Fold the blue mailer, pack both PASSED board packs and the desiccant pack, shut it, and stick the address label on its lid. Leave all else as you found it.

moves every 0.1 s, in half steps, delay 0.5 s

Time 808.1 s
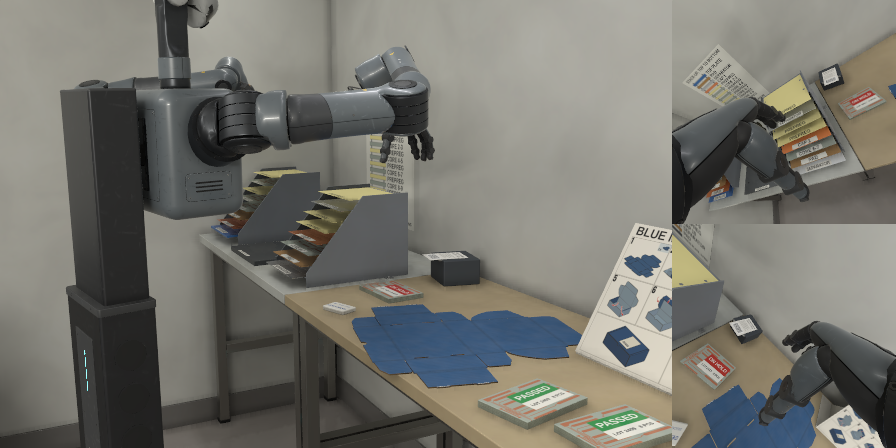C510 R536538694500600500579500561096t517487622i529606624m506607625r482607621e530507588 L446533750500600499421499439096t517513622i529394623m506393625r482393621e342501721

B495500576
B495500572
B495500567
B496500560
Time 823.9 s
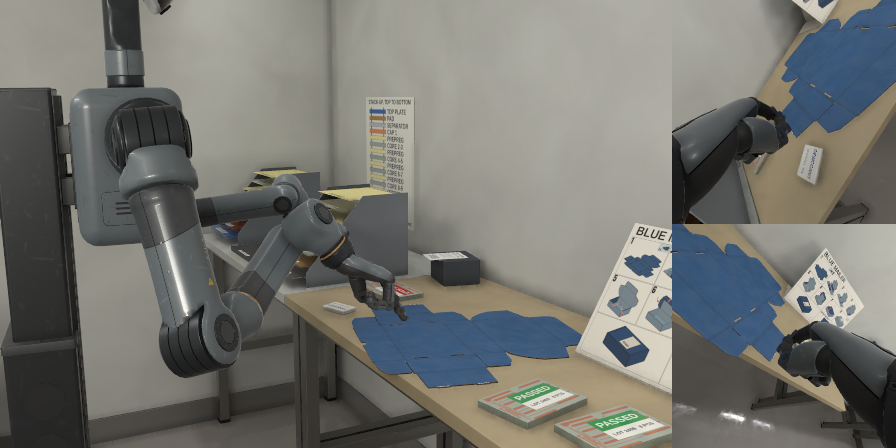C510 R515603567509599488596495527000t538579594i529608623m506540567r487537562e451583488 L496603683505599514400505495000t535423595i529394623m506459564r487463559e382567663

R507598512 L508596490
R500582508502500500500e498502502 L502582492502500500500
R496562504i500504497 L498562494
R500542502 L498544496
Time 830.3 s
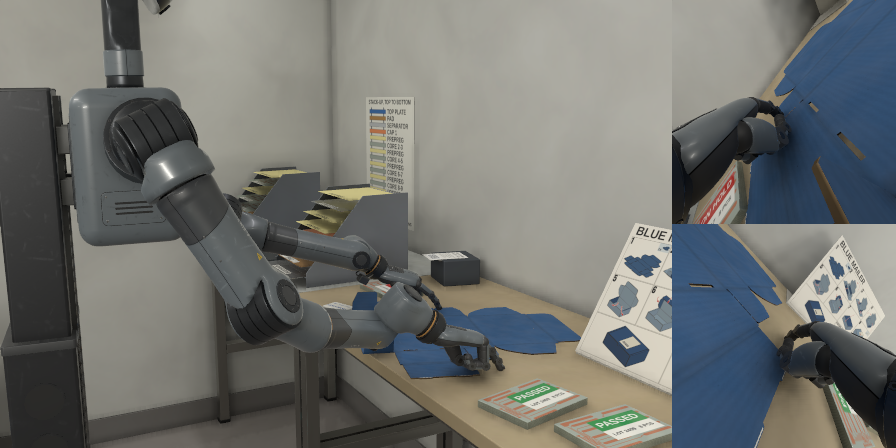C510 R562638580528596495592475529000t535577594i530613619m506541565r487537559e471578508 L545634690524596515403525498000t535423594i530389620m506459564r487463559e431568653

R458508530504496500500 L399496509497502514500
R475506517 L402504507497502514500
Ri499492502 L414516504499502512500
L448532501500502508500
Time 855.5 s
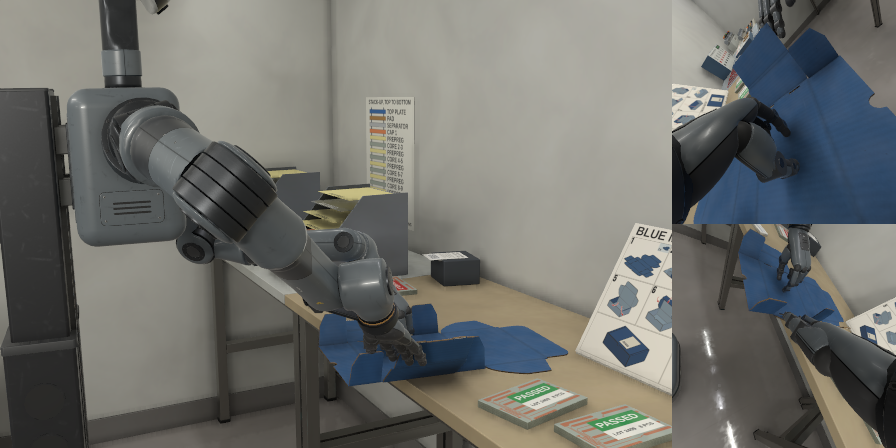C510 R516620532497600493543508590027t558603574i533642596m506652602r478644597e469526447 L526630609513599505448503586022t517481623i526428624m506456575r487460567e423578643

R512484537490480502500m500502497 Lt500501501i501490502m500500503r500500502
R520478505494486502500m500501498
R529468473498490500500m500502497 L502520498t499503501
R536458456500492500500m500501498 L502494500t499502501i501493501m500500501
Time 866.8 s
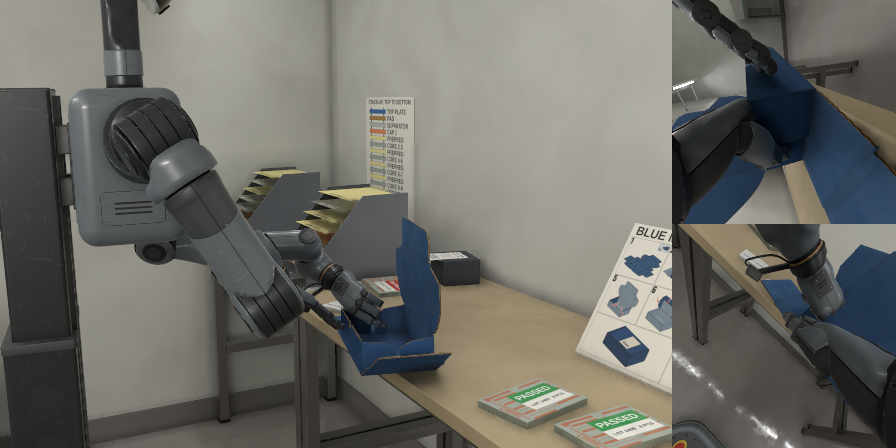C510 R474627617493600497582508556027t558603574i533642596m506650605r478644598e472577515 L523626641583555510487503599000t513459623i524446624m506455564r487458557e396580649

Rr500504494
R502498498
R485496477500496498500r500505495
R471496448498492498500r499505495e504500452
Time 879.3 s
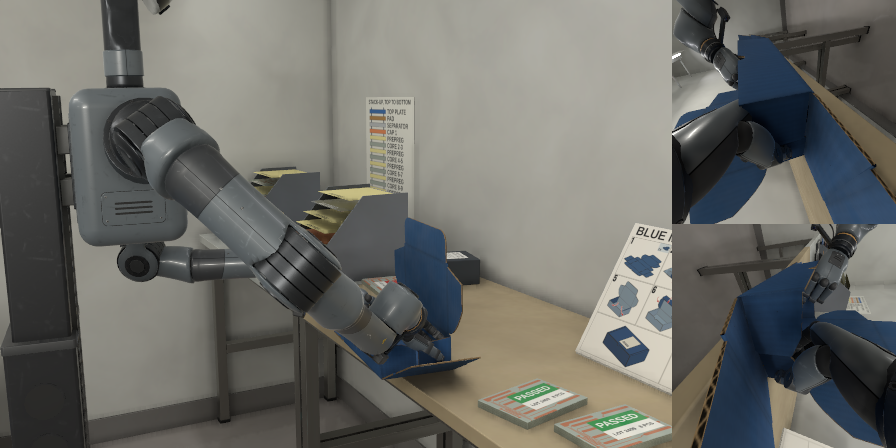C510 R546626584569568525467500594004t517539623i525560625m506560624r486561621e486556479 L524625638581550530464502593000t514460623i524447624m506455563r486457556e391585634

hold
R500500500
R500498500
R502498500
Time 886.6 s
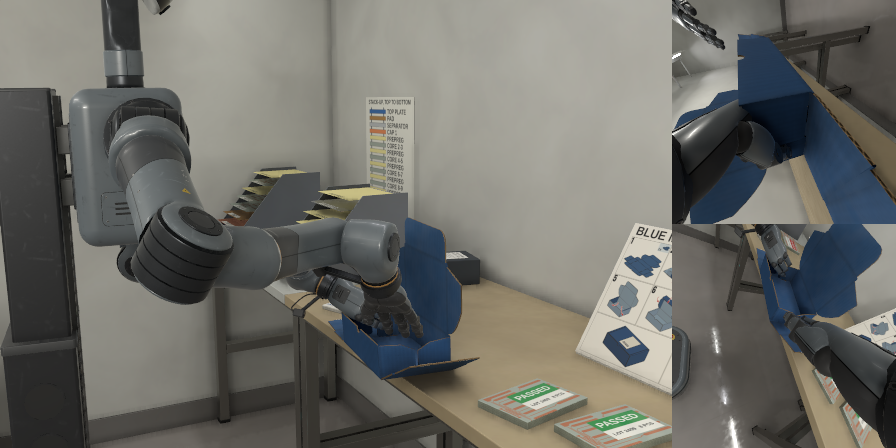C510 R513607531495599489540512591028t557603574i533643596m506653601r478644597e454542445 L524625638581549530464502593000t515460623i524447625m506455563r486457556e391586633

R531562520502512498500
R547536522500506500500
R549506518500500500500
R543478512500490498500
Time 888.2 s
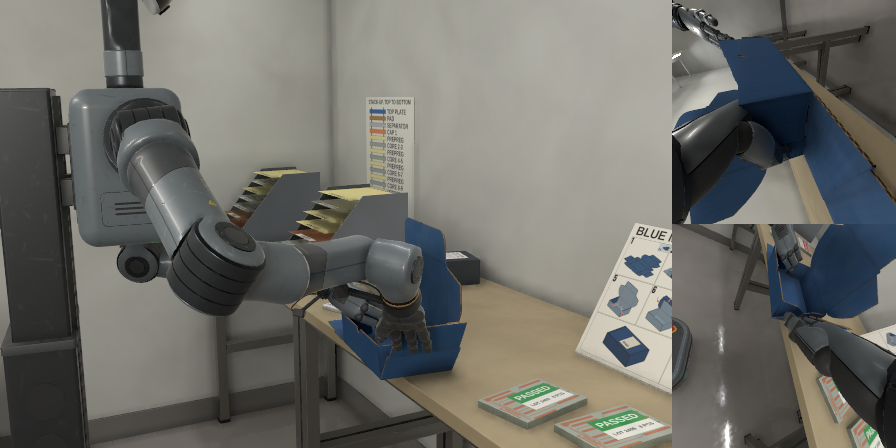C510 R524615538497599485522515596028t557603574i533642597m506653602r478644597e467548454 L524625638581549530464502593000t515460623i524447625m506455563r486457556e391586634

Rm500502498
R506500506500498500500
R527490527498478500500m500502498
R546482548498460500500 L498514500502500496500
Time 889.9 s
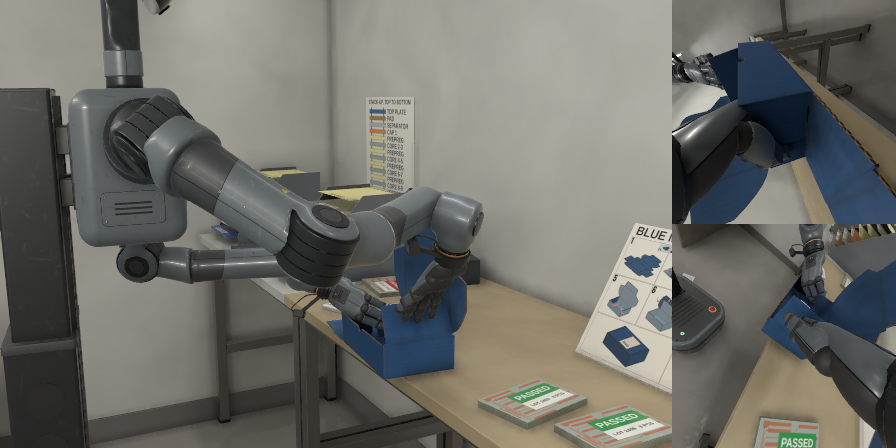C510 R542605558508597476470526592027t558603574i533643596m506651603r478644597e493548481 L524625638582549531464502593000t515460623i524446625m506455563r486457556e391586633

Rt464469499m500487502r501486506
Rt487487496i499495502m500493501r501491504
Rt494493498m500495501
Rr500498501
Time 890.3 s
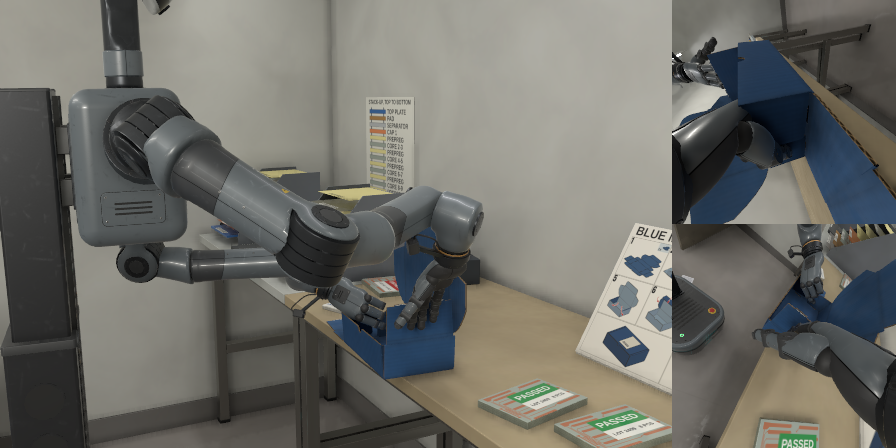C510 R542605559508597476470525592059t575548610i531620617m506628619r480630609e493548481 L524625638582549531463502593000t515459623i524446625m506455563r486457556e391586633

Rm500499500
R502502502m500501500
Rm500502499
Rm500503499
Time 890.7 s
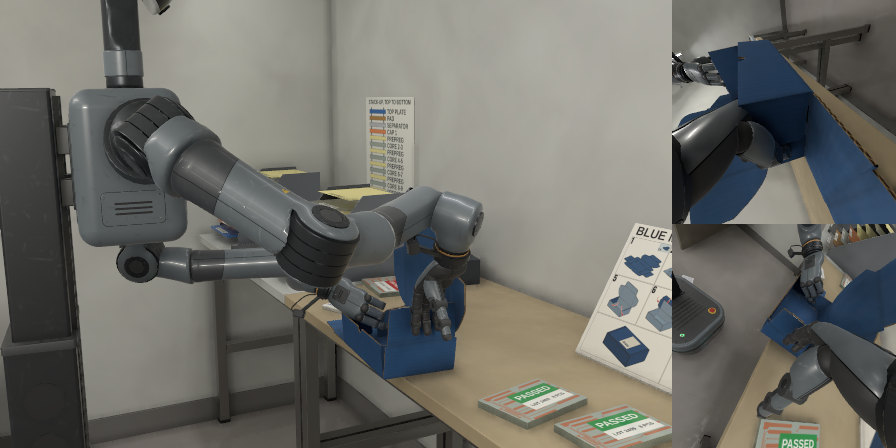C510 R542605559507597476470525592096t521492624i529607623m506607624r482609620e493548481 L524625638582549531463502593000t515459623i524446625m506455563r486457556e391586633

R500500510502500500500t499509502i499492502m500498500r500497500
R492490538508498502500t499511502i499490502m500495500r500495500
R485482561514496505500
R485490561518498507500t500505500i500495500m500496500r500496500
R490504546518500507500t500503500i500496500m500496500r500496500
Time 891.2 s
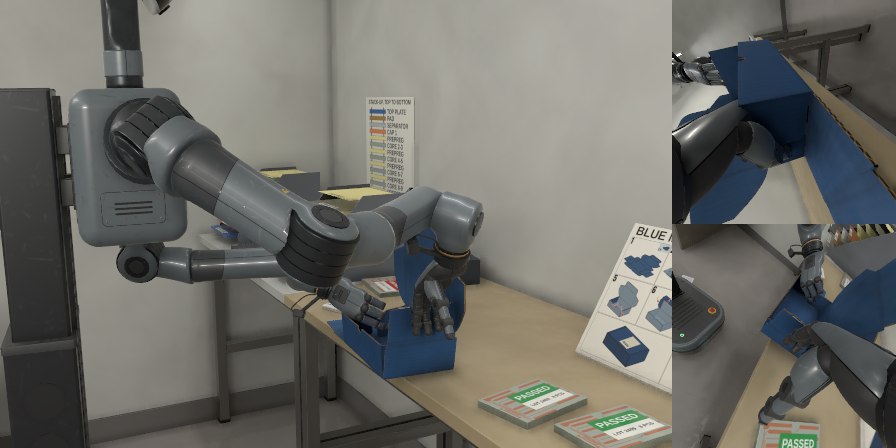C510 R542605558507597476471525592096t517487622i529607623m506604625r482607621e493549481 L524625638582549531464502593000t515459623i524446625m506455563r486457556e391586633

R492516538518500505500t500503500i500496500m500496500r500496500
R492522538518500505500t500504500i500496500m500496500r500496500
R490528538516500507500t500504500i500496500m500496500r500496500
R492532536512500505500t500504500i500496500m500495500r500496500
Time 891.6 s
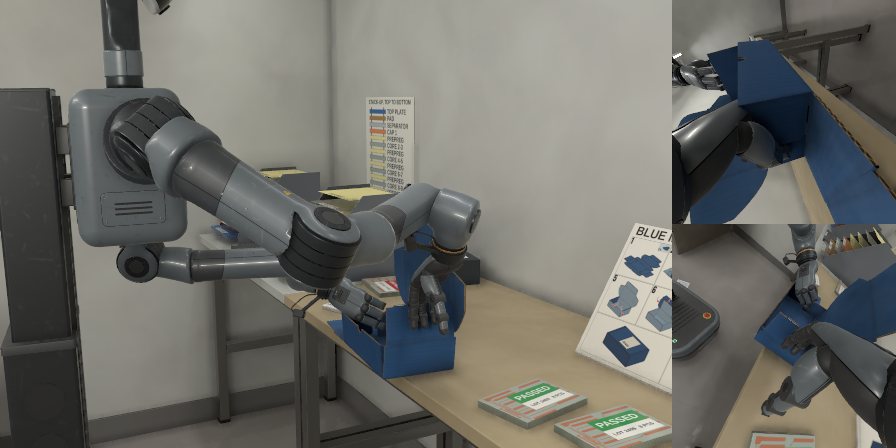C510 R540603565506598481469520593085t517497624i528597625m506600625r482602621e493550484 L524625638582549531464502593000t515459623i524446625m506455563r486457556e391586633

R495534530506500502500t500504500i500496500r500496500
R497536524t500504500i500497500m500495500r500496500
R499536520t500504500i500496500m500495500r500496500
R501536516t500504500i500496500m500495500r500496500
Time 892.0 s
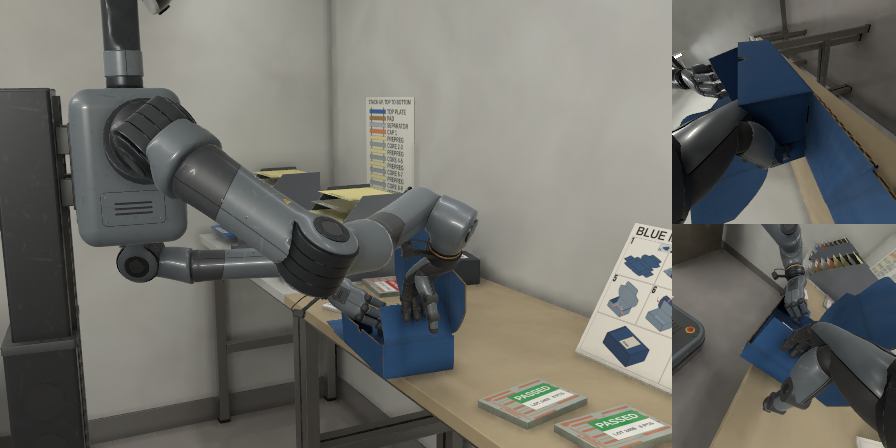C510 R537606575502600495468506595074t517501624i528592625m506591625r483597621e492554487 L524625638582549531464502593000t515459623i524446625m506455563r486457556e391586634

R501536512t500504500i500496500m500495500r500496500
R502538510t500504500i500495500m500495501r500496500
R502536508t500504500i500495500m500496501r500496500
R502532506t500504500i500495500m500499501r500495500
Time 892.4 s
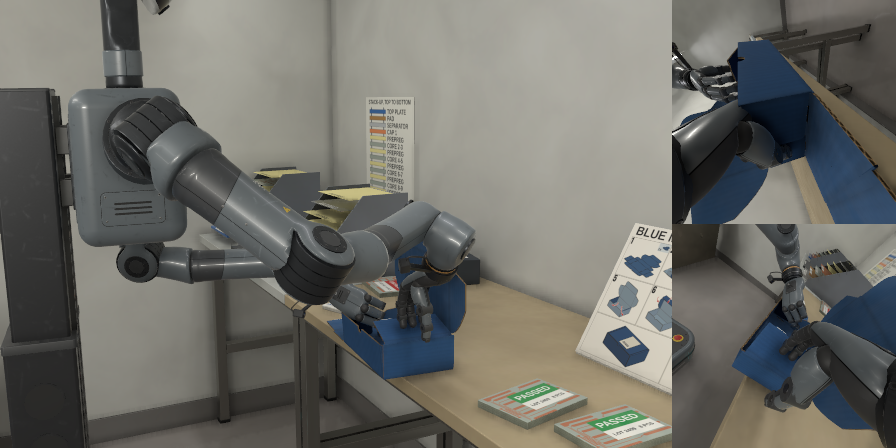C510 R536612581500600501468499595063t517506624i527585625m506585625r483591621e491557491 L524625638582549531464502593000t515459623i524446625m506455563r486457556e391586634

R506528502500500496500t500504500i499494500m500501500r500495500
R510524500502500490500t500504500i499494500r500495500
R512522499503500484500t500504500i500499500r500495500
R514520499505500480500t500504500r500495500
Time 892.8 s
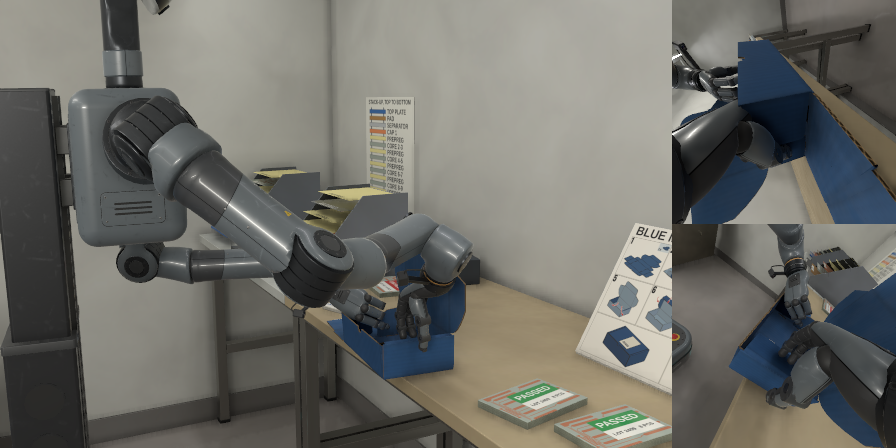C510 R535617584500600501468499595053t517510624i527580625m506578624r484587621e491559495 L524625638582549531464502593000t515459623i524446625m506455563r486457556e391586633

R516518499507502474500t500504500r500495500
R516518497509502470500t500504500r500495500
R514514497512500469500t500505500r500494500 L496516500
R514510497512500465500t500505500r501494500
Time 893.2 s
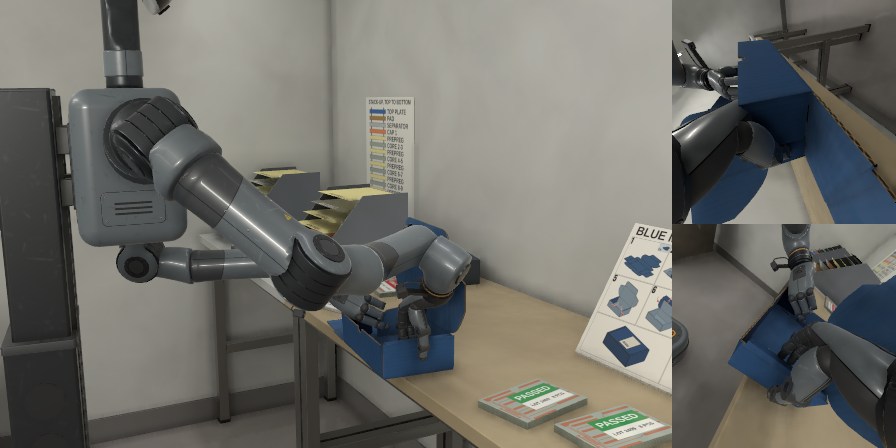C510 R536623585503600502468499595044t517515624i526574625m506577625r484581621e489561496 L524625638582549531463502593000t515459623i524446625m506455563r486457556e391586633

R514508497512500465500t500504500r501494500
R512506495512500465500t500504500r501494500
R510506497510500466500t500504500r501494500
R508506496510502468500t500504500r500499499
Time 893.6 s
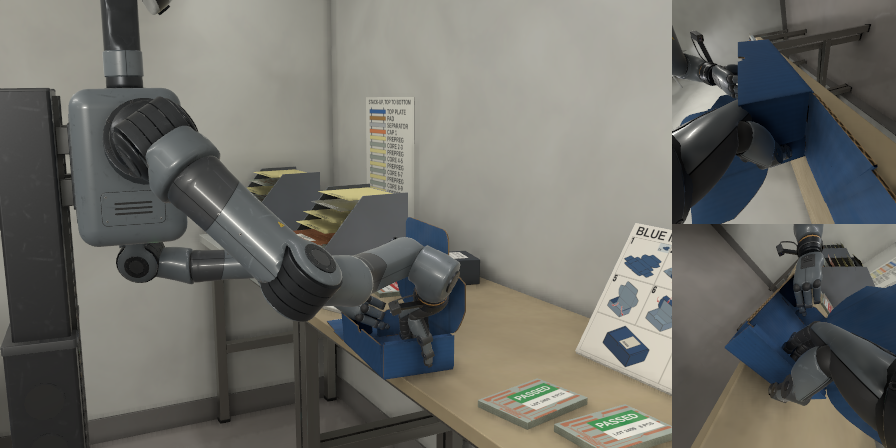C510 R539627585521597508468499595041t517519624i526576625m506577625r485575621e486564492 L524625638582549531463502593000t515459623i524446625m506455563r486457556e391586633

R506504496509502472500t500504500
R504502496509500474500t500504500
R502500498507500478500t500504500
R500500498505502484500t500504500
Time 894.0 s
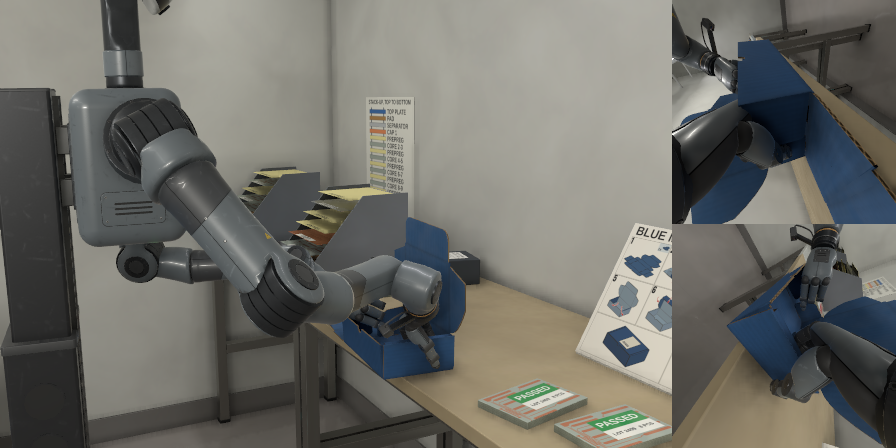C510 R542628585543589515468499595036t517524624i526576625m506577625r485569622e479567486 L524625638582549531464502593000t515459623i524446625m506455563r486457556e391586633

R502498498502500490500t500504500
R502498498502500496500t499504500
R504498498t499504500
R502498500t500504500
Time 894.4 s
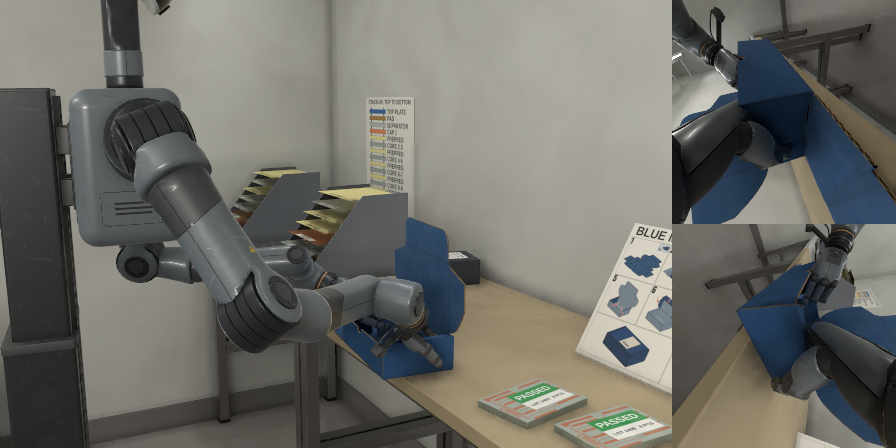C510 R544628584563575522468500595031t517529624i526576625m506577625r485569621e472572483 L524625638582549531464502593000t515459623i524446625m506455563r486457556e391586633

R504496500t500504500
Rt500505500
Rt500505500
Rt500501499m500499499r500502500
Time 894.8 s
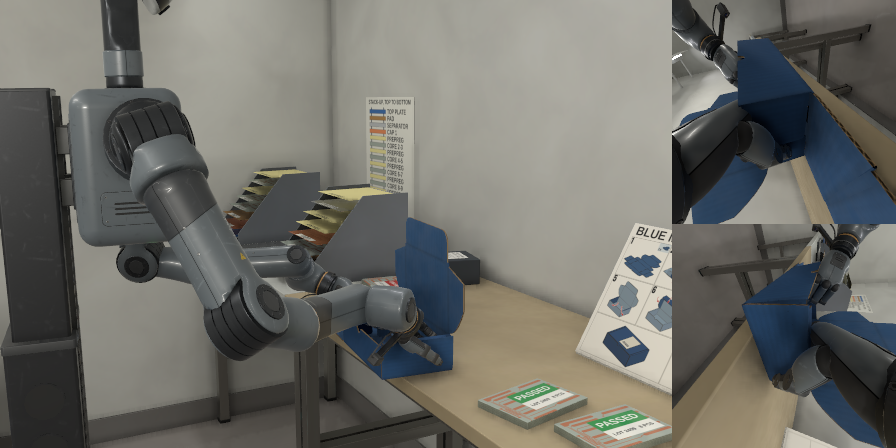C510 R544627584569569524468500595027t517534624i526577625m506577625r486568621e468573482 L524625638582549531464502593000t515459623i524446625m506455563r486457556e391586633

Rt501507496i499493498m500497499
Rt502517492i499487497m500494499r500501500
Rt503524488i499483496m500492498r500498500
Rt503521490m500494499r500497499
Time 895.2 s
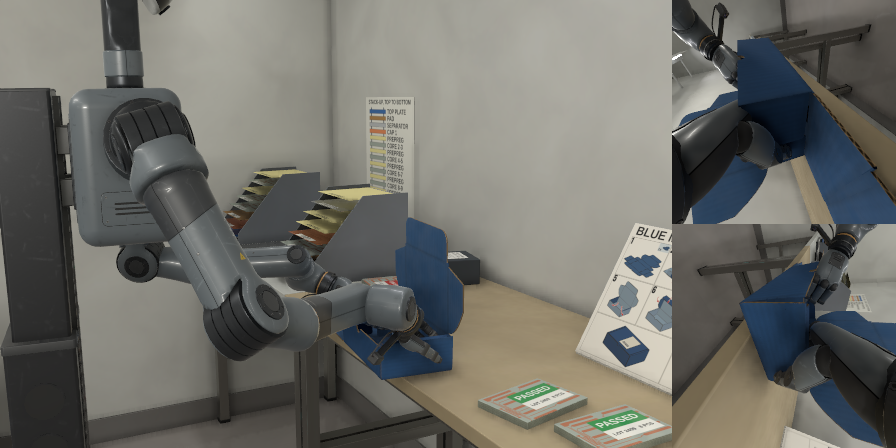C510 R544627584569568524468500595022t517538624i526577625m506577625r486568621e468573482 L524625638582549531464502593000t515459623i524446625m506455563r486457556e391586634

hold
Rt504517492i499491498m500498500r500496499
hold
Rm500498499
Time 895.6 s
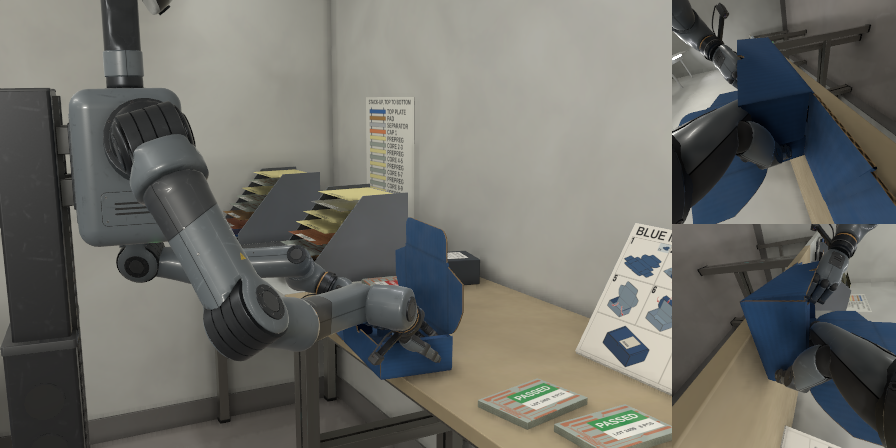C510 R544627583569569523468500595017t517542623i526575625m506576624r485570621e468573482 L524625638582549531464502593000t515459623i524446625m506455563r486457556e391586634

Rt504518492i499491498
Rm500498499
hold
Rt503516493i500492498m500498500 L498516502t507473487i498518491
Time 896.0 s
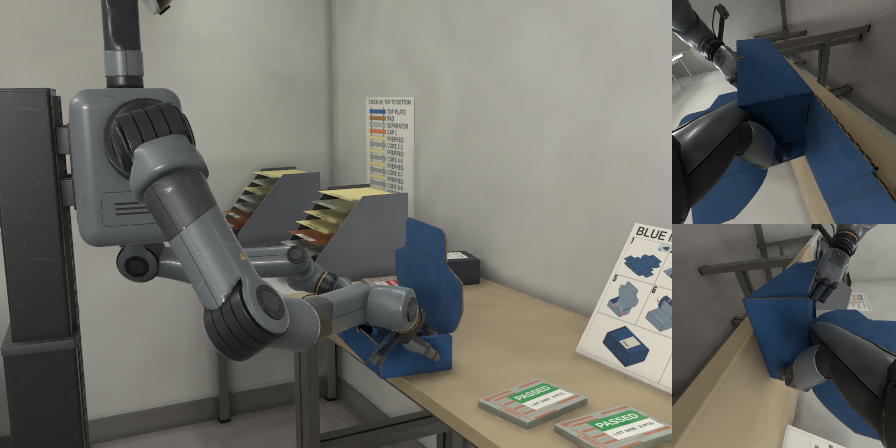C510 R545627583569569523469500595005t516547621i525568623m506569623r486568620e468573482 L524625638582548530464502593000t515459623i524446625m506455563r486457556e391586634

R504498508t503513495i500494499m500499500 L504516502t507476489i499516492
R509498510t503510496i500495499r500497499 L510516504t506479491i499514494
R515500511t502509496i500496499 L516516507t506481492i499513495
R517502511t502508497m500500499r500497499 L520516509t505482493i499513495
R518502509t502507497i500497499m500501500r500498499 L520516509t505483493i499512495
R514504507m500499500 L516516507t505484494
R508514508t501507498 L510516504
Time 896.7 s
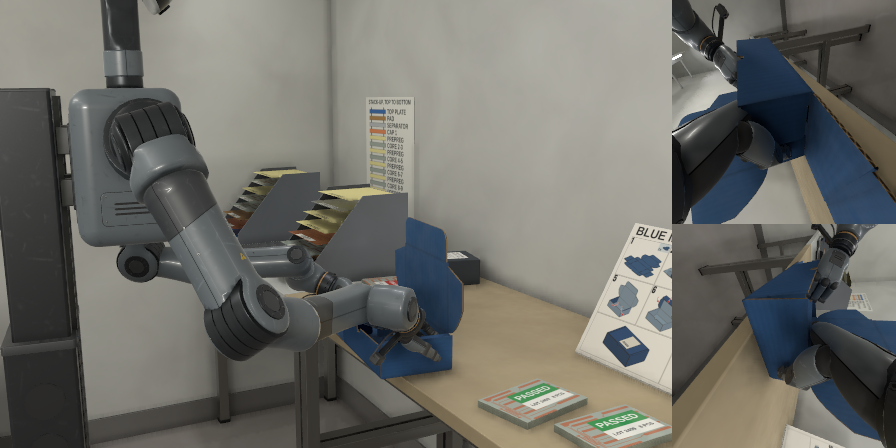C510 R545627583569569523468500595005t516547621i525568624m506569623r486568621e469573482 L524625638582549531464502593000t515459623i524446625m506455563r486457556e391586634

R504522508t501506498m500499501 Lt505485494
R500526506500500500500i500497500r500499500 L504516504i499511496
R500532504i500498500
R500540502498500498500i500499500
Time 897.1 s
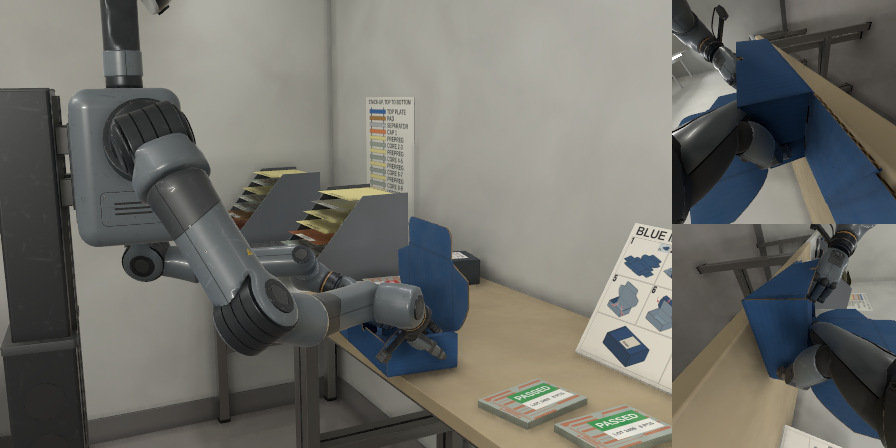C510 R548627585569569523468500595006t517547622i525568624m506570623r485569621e472572484 L527625639582548531464502593000t515459623i524445625m506455563r486457556e394586635

R500544500500500496500t503510496i500497499 Lt504485495
R500548498500500492500
R500552496499498488500m500501500
R498554496499498484500i500498500 L506516504
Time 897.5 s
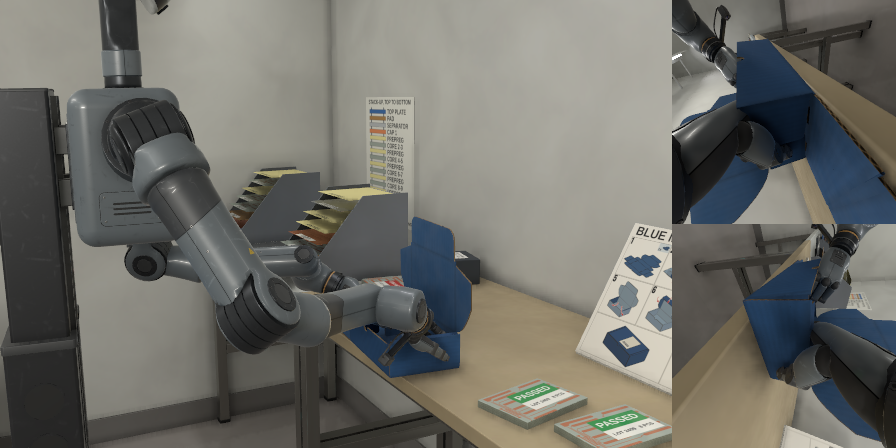C510 R549628586569568524468499595006t516545622i525567623m506569624r486568620e472572485 L528625639582548531464502593000t515460623i524445625m506455563r486457556e395585635

R498556496501498482500 L506516504
R498558492501500482500 L506516502
R500558492
R500558492
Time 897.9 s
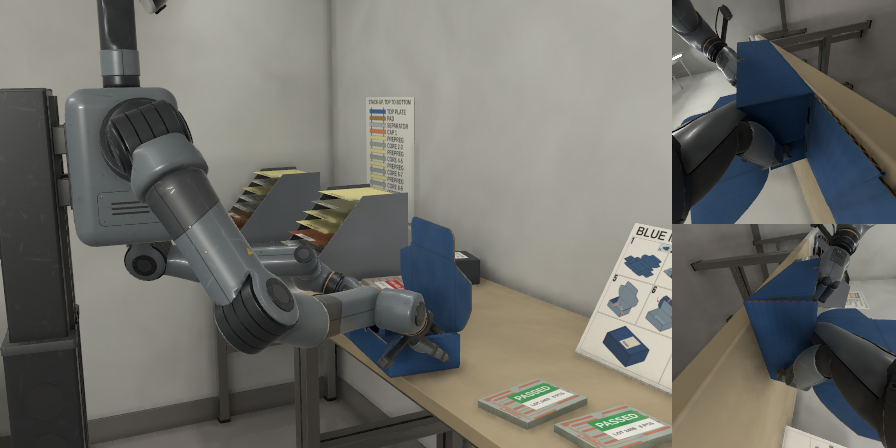C510 R549628586570567525469497595007t515544623i525566623m506569624r486568620e472573486 L528625639582548531464502593000t515460623i524445625m506455563r486457556e396585636

hold
R500554492499498486500t503516494i500497499m500499499r500499500
R500544494498496490500t504524489i499492497m500496498r500498500
R502530496498496494500t505525489
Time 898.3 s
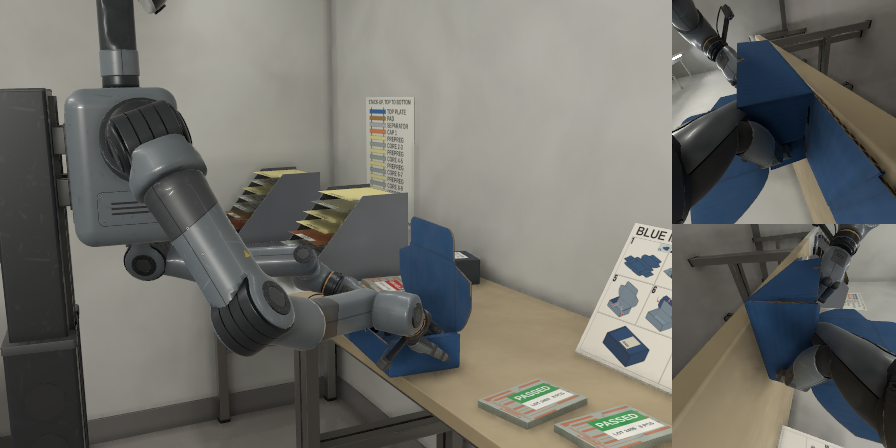C510 R549628587572565525469497595009t516542623i525565624m506570624r486568620e471574487 L527625639582548531464502593000t515459623i524445625m506455563r486457556e395585635

R502518498498498496500t506525488i499492497m500496499r500498500
R502506498498498496500i499492498m500498500r500498500
R502500500500496498500
R502496500t505523489r500497499
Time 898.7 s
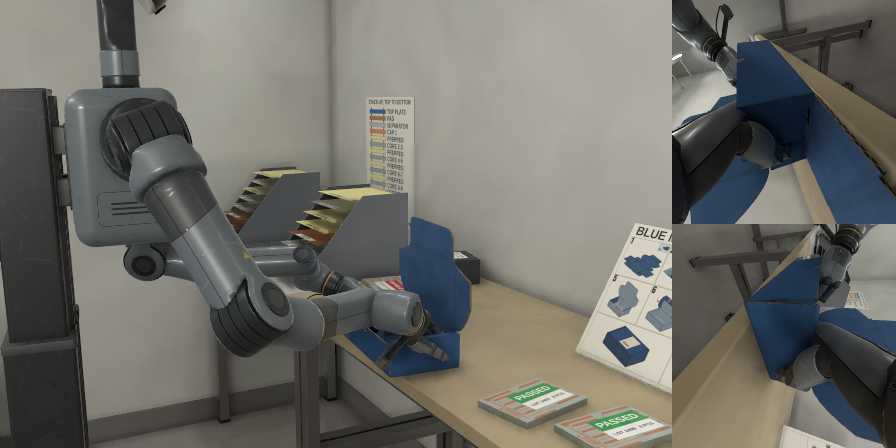C510 R548628587571566524469498595008t515543623i525565623m506569623r486567620e470574487 L527625639582548531464502593000t515459623i524445625m506455563r486457556e395585635

Ri499490497 L506516502
R502498500t503515494i500494498m500499500
Rt504517493i499493498
Rt504520491i499491498
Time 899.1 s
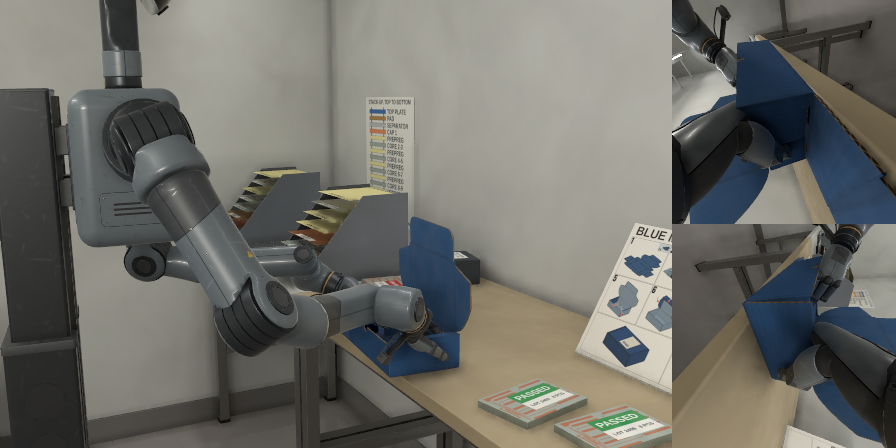C510 R548628586569569522470500595004t515545622i525565623m506567623r486567621e471574486 L527625639582548531464502593000t515459623i524445625m506455563r486457556e395586635

R502500500502498500500t503518492i499493498r500498500
Rt503515494i500494499
R502502502 L502516504
R502510500t503516493i500493498r500497499
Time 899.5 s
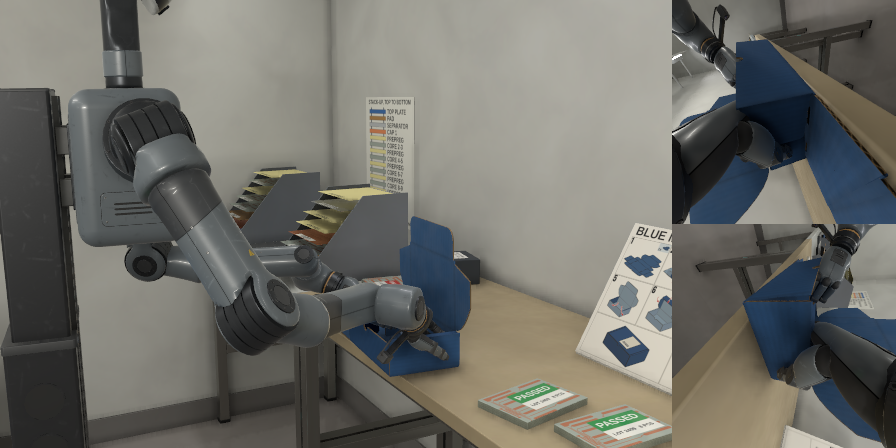C510 R548627586569568523469500595005t515545622i525566624m506567623r486567620e472573486 L528625639582548531464502593000t515459623i524445625m506455563r486457556e395586635

R502518500t502514494i500495498m500500499
R502522500t502513494
R502528498t502516493i500494498
R500536498500498498500t503518492i500493498m500499500
R500544496500498496500t505521490
R500548496500498492500
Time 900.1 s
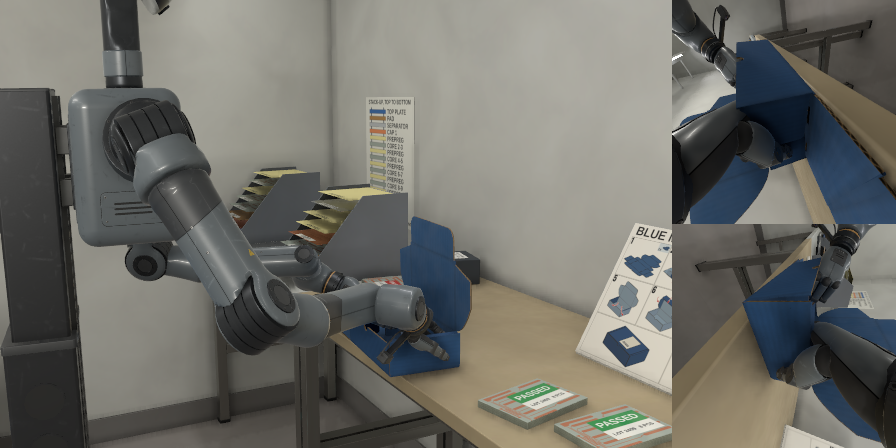C510 R549628586569568523469500595005t515545623i525566624m506567623r486567621e472573486 L528625639582548530464502593000t515459623i524445625m506455563r486457556e395585635

R500552496501496488500t505521491 L504516502
R500554496503496484500
R498556496503496482500t505521491 L504516504
R498556494501496482500 Lt503486494
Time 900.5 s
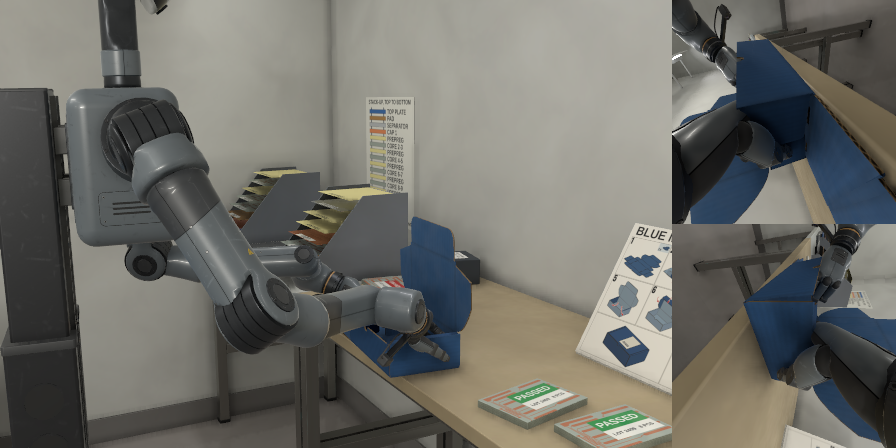C510 R549628586570568523470499595005t514544622i525565623m506567622r486566620e472573486 L528625639582548531464502593000t515459623i524445625m506455563r486457556e395585635

hold
hold
hold
hold
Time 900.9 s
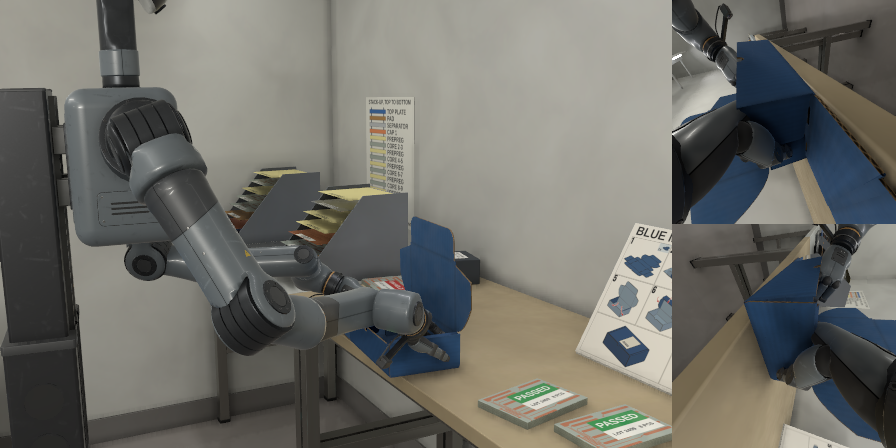C510 R549628586571566524470498595005t515544623i525564623m506567623r486566620e471574487 L528625639582547531464502593000t515459623i524445625m506455563r486457556e396585635

R500544496501496488500t502512495i500497499r500499500 L506516502
R500532498498494492500t500501500i500499500r500499500
R500518504498494494500t501499500i500501500m500501500r500501500
R500506508498496496500t501499500i500502500m500502500r500502500
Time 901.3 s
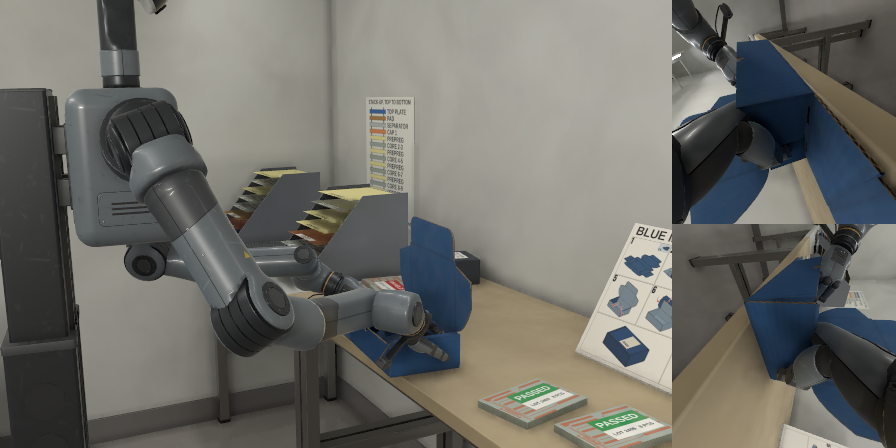C510 R549628586571566524470498595005t515544623i525564623m506567623r486566620e471574487 L528625639582548531464502593000t515460623i524445625m506455563r486457556e395585635

R500498510500498496500t501499499i500502500m500503500r500503500
R499494512500498496500t501499499i500503500m500504500r500504500
R500496510i500502500m500502500r500502500 L504514502
Ri500499500m500499500r500499500
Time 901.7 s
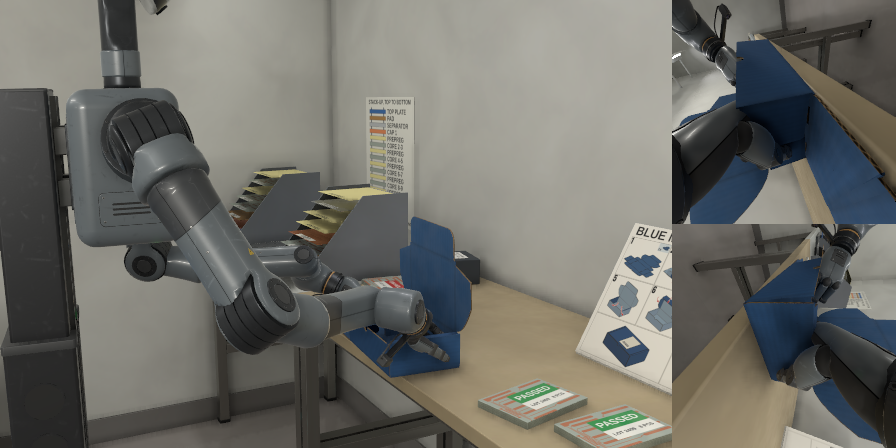C510 R548628587569568524468499595007t514542623i525565623m506567623r486566621e472573486 L528625639582548531464502593000t515459623i524445625m506455563r486457556e395586635

R500502504t501504499i500497500m500497500r500497500
Ri500496500m500496500r500496500
Rt501506498i500496500m500496500
Ri500496500m500496500r500498500
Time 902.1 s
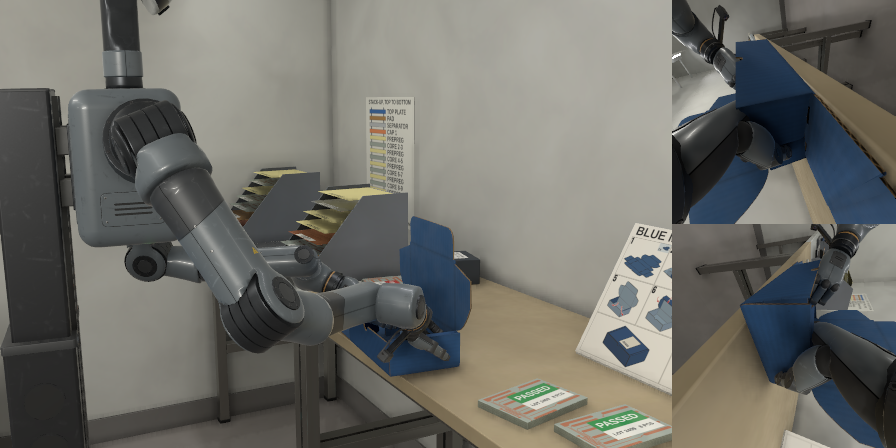C510 R548627588569569524467500594016t515536624i525567623m506570623r485569621e473572486 L528625639582548531464502593000t515459623i524445625m506455563r486457556e395586635

Rt502502499i500502501m500501502 L502514504
R500504504t501500500i500499501m500499502r500496500
Rt501499500i500499501m500498501
Rm500496500r500496500
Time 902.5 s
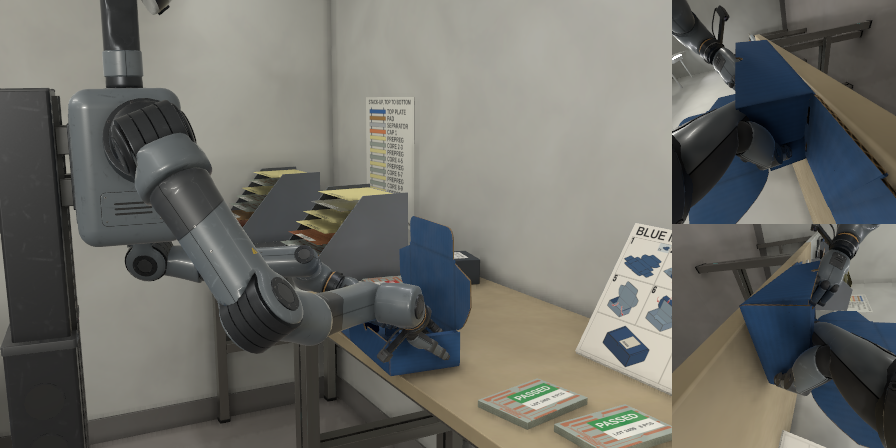C510 R548627588569568524467500594014t515535624i525564623m506567623r486566621e473572486 L528625639582548531464502593000t515460623i524445625m506455563r486457556e395585635

Ri500496500m500495500r500496500
Rt500501500i500496500m500496500r500496500
R502504502i500496500m500496500r500496500
Rt500501500i500496500m500495500r500496500
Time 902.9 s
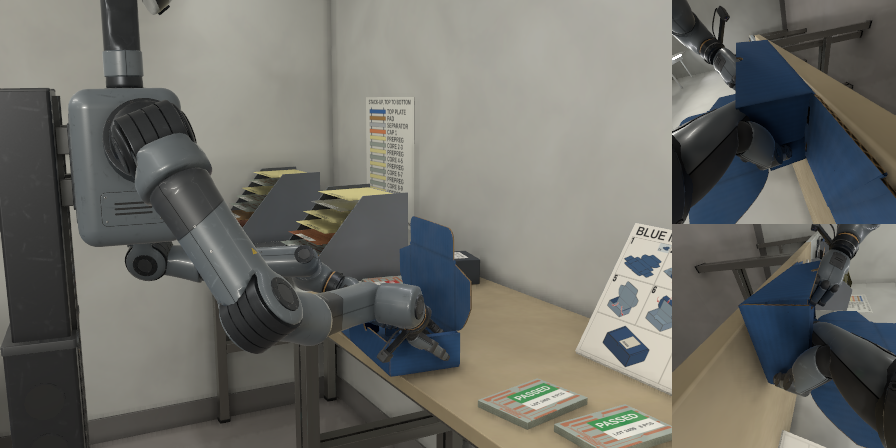C510 R548627588569568524467500594014t516534624i525563624m506566624r486564621e473572486 L528625639582548531464502593000t515459623i524445625m506455563r486457556e395585636

Ri500495500r500496500
Ri500501500m500495500r500501500
Rt501505499i500499500m500500499r500499500
Rt501510497i500497498m500499499
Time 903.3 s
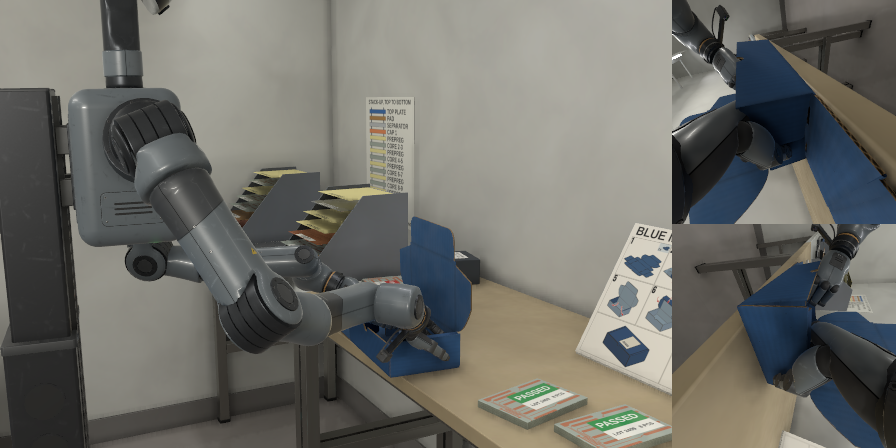C510 R548627588569568524467500594010t516533624i525560624m506561624r486559621e473572486 L528625639582548531464502593000t515459623i524445625m506455563r486457556e395585635

Rt502515495i499493497m500498498
Rt502515495i499493497m500496498r500498499
Rt502513496r500497499
R502504502
R502506502
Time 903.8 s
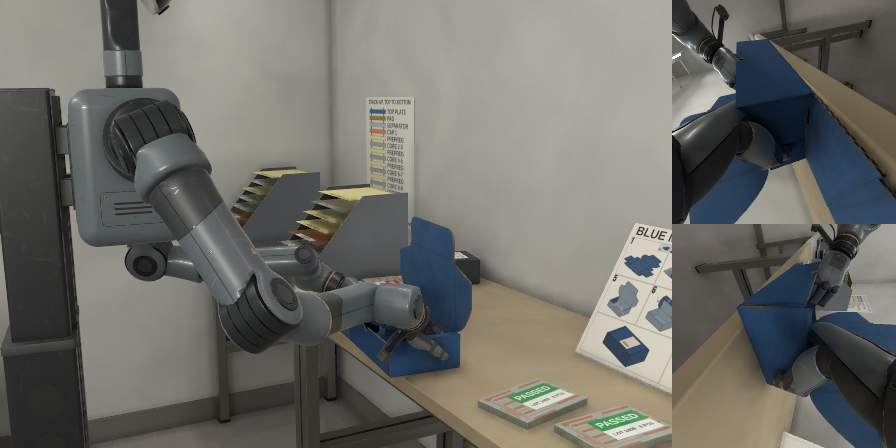C510 R548627589569568524467500594007t516533624i524557625m506557625r487557621e473573487 L528625639582548531464502593000t515459623i524445625m506455563r486457556e395585635

R502510502
R502516502
R502524502
R502530502e494508510
R502536502500500502500
R502540500500500500500
